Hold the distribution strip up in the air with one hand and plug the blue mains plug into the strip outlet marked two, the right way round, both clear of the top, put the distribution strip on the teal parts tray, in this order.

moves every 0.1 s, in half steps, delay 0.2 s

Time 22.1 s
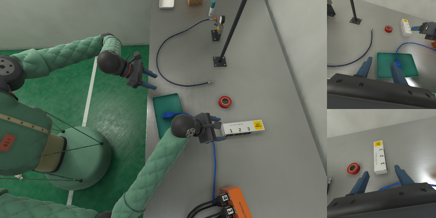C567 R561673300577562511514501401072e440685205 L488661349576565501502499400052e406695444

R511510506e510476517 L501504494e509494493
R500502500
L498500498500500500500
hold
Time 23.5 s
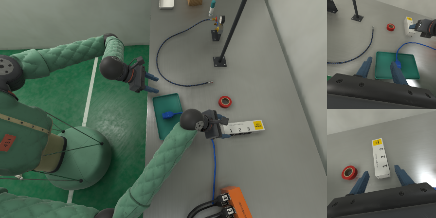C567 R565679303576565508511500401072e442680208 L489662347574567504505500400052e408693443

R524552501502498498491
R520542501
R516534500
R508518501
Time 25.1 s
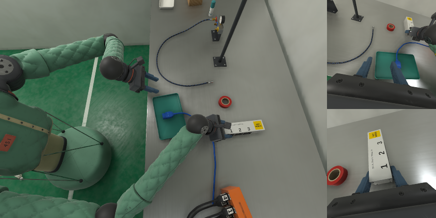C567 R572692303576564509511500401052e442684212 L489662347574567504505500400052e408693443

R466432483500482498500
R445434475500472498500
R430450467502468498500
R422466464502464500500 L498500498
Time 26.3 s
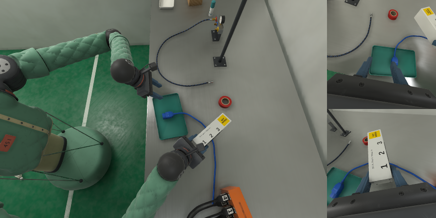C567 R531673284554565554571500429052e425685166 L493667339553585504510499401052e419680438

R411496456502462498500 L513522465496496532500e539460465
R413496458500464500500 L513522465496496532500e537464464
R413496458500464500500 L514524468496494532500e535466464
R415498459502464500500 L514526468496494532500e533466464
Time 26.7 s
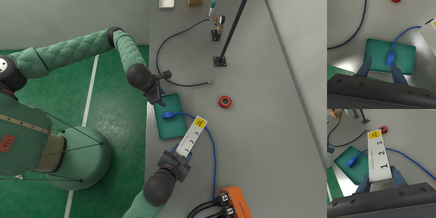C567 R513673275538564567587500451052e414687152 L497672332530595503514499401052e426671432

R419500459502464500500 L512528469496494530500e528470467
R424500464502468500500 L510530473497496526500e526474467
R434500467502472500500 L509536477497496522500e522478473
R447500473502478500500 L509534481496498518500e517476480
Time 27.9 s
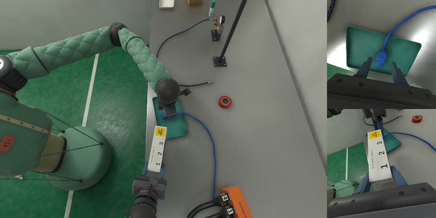C567 R488672263511564576599500486052e401689139 L501686322500600500519500402052e433659425

L496538501
L498530502
L498516502
L498506500
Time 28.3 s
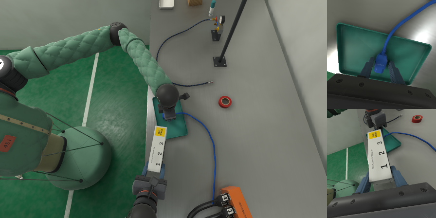C567 R488672263511564576599500486052e401689139 L501694322500600500519500402042e432661426

R498500500
L498502500500500500475
hold
hold
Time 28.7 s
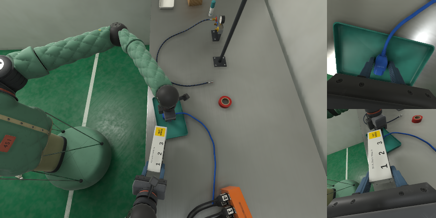C567 R488672263511564576599500486052e401689139 L501695322500600500519500402029e432661426

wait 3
L500476500
R497500506 L506452497500502500500
R497498520 L526438489500506500500
R499498540 L546440486500510500500e529438461
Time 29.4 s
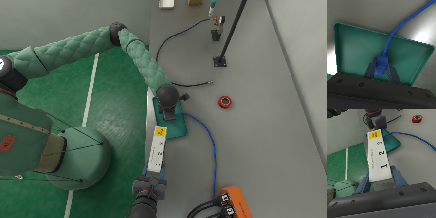C567 R488673263511564576599500486052e402689139 L501692322500600500519500402029e433659425

R501498567 L557444495500512500500e527432463
R501498585 L557448509498512498500
R500498593 L541466511498514500500
R502498595 L523476509500516500500
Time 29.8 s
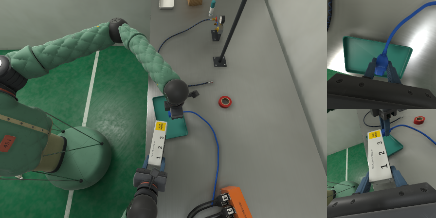C567 R489672273511564576599500486052e409690147 L511679321499600500512501401029e437648419

R500496595 L503486504500516500500
R498498591 L492492499500516500500
R499498583 L488496484500518500500
R500498575 L485496472500520500500e513484479
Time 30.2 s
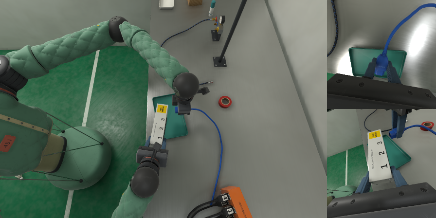C567 R490672293511564576599500486052e419690159 L516675322499600500501500400029e438646418

R500498550e522502535 L476498465500518500500e511470481
R498498528e515506528 L470496468500512500500e508476485
R497498508e506510517 L468498480500506500500
R498498504 L473500492
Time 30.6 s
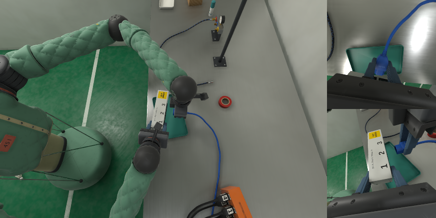C567 R490672307511564576599500485052e424689168 L512674316499600500487500401029e439641416

L482500500
L490500501
L494500501
hold
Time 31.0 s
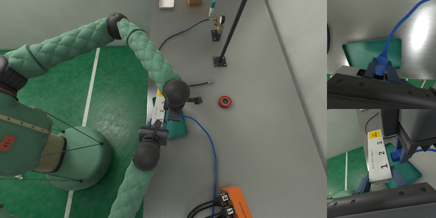C567 R490672308511564576599500486052e424690168 L508674315499600500486500401029e438641418

hold
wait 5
L492502501500500502500
L488504500499502504500
L488504500
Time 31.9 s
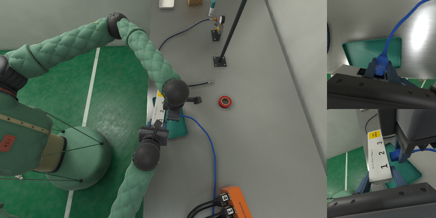C567 R490672308511564576599500486052e424690168 L507674315498600500486500401029e438641418

L490502501
L490500501
L490500501
hold
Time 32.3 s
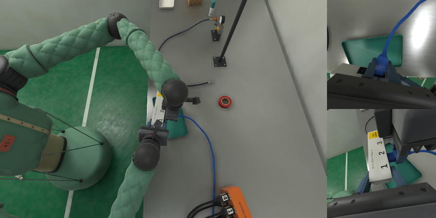C567 R490672308511564576599500486052e424690168 L505674315496600500485500401029e438641419

L496500499
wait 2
R500500498502504498500 L490500501
R504500499500506498500 L484500502500500502500
R506498497500506498500 L482500502
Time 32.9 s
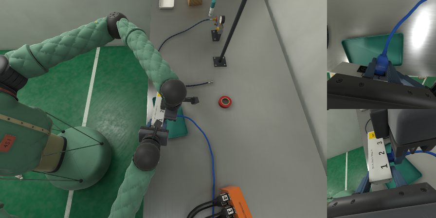C567 R490672308511564576599500486052e424690168 L504674316496600500485500401029e437642420

R510498497501508496500 L482500502
R513500496501510496500 L480500499502500502500
R515500494501514496500 L478500499501500504500
R519498494 L478500499
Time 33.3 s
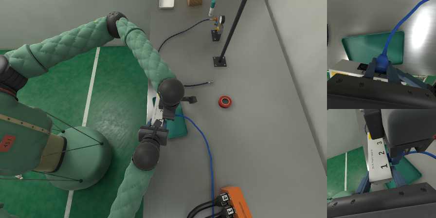C567 R490672308512564576599500485052e424690168 L502674316497600500485500401029e436642421

R519500494501514496500 L480500499
L482500500
hold
R517500494 L482500498
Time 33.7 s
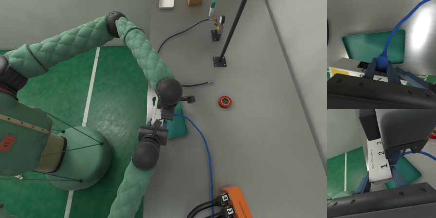C567 R490672308512564576599500484052e424690168 L501674316497600500486500401029e436642421

R517500496501512496500
R511500495502508496500 L488500498
R506500497502504498500 L494500497500502502500
R500500498502498500500 L499500496
R494500499502494500500 L502500496500502500500
R492500501
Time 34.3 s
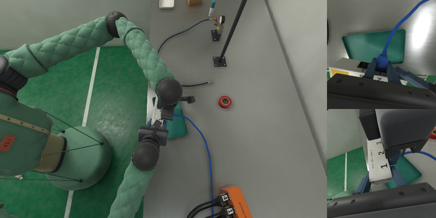C567 R490672308512564576599500484052e424690168 L501674316497600501486500401029e436642421

hold
hold
hold
R494500501500496500500 L500500500498500498510
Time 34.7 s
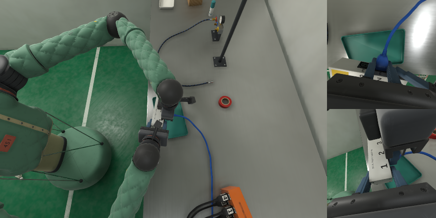C567 R490672308512563576599500485052e424690168 L501674316496600501486500401029e437642421

R496500501500498500500 L498500500500500500508
hold
L498496498
L504476499
R500498498 L508452503498500498500e503462492
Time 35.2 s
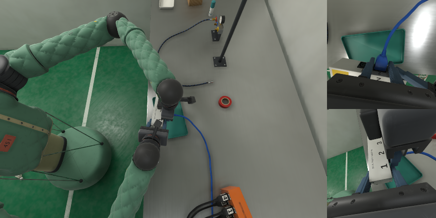C567 R490672308511564576599500486052e424690168 L501674316496600501486500401037e437642421

R510506499502492498500 L510440519498502488500e488442515
R520516499502482498500 L511436542497502477500e475452535
R530526500502474498500 L510452560496502471500e463476554
R536530499502470498500 L507466568494502467500
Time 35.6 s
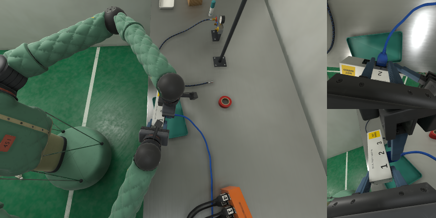C567 R491673308507564577600500490052e425691170 L503664319502600500485500401037e433632425

R534540498500470500500 L505474571494502467500
R531546498500474500500 L505472571492502465500
R520548499502482498500 L504476565494502467500
R512548498502488498500 L502476561496502469500e455526553
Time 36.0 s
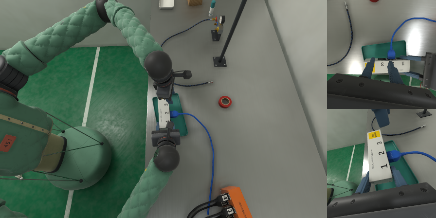C567 R499681308491564576599500512052e428693177 L505657333525597495483499401037e422631441

R504538497 L502478549495502475500
R502528496 L501484540497500479500
R498516498 L501490524498500488500
hold
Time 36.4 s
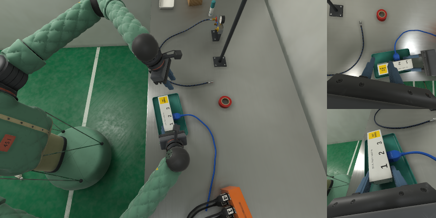C567 R502690307485564576598500519052e427696179 L506652346545589491482499402037e411635452

hold
hold
hold
R498504500 L496500498
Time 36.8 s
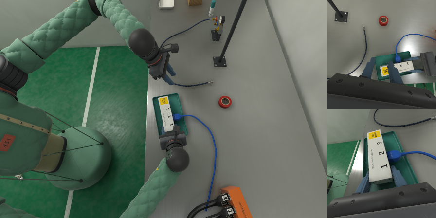C567 R502691307485564576598499519052e427696179 L506651348548587490482499402037e410635453

hold
hold
hold
R498500498
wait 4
L496500498
hold
hold
R498500498500500500514
hold
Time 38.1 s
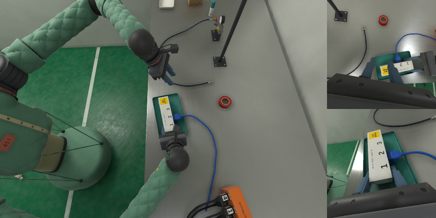C567 R502691307486564576598499519052e427696179 L506651348548587490482499402037e410635453

hold
hold
R498496498
R500478488
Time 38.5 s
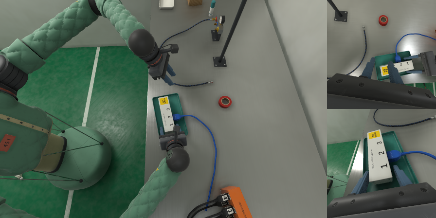C567 R502691307485564576598500519066e427696179 L506651348548587490482499402037e410635453

R503458476
R505438462
R508428455
R509424449500498500500
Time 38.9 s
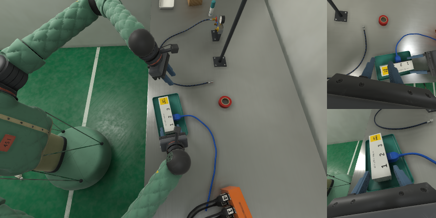C567 R503683303485564576598500519066e427692177 L506651348548587490482499402037e410635453

R506434452 L498500498
R506440456
R505452464
R503472480
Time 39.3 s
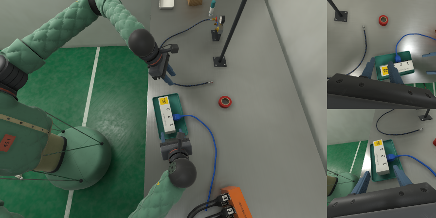C567 R505668293485564575598500520066e428684172 L506651348548587490482499402037e410635453

hold
hold
hold
hold
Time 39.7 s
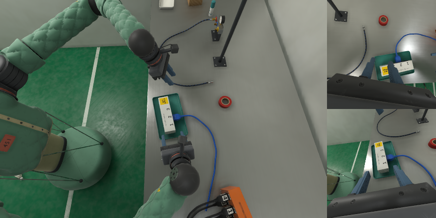C567 R505664291485564575598500520066e429682171 L506651348548587490482499402037e410635453

hold
hold
R498500498
hold
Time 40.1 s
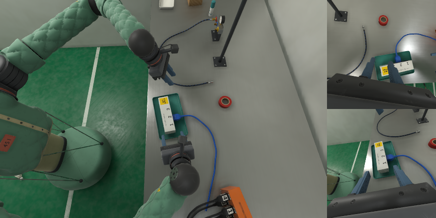C567 R505664291485564575598500520066e429682171 L506651348548587490482499402037e410635453

hold
hold
hold
hold
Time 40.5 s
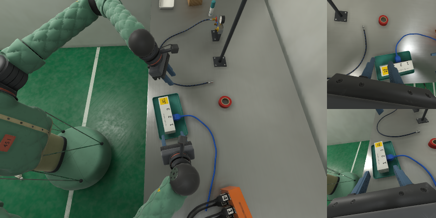C567 R505664291485564575598500520066e429682171 L506651348548587490482499402037e410635453

done
